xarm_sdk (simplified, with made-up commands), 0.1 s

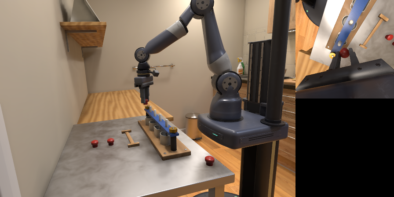R 422 -149 150, 0 0 -100, 71 71 0, 28. Base. Camera 644 725 342, -26 -95 -20, -96 27 -6
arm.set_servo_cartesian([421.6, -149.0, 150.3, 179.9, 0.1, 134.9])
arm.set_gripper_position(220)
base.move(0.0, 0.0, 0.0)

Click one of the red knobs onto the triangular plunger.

arm.set_servo_cartesian([399.8, -144.2, 156.9, 180.0, -0.4, 142.4])
arm.set_gripper_position(0)
base.move(-0.1, 0.2, 0.0)
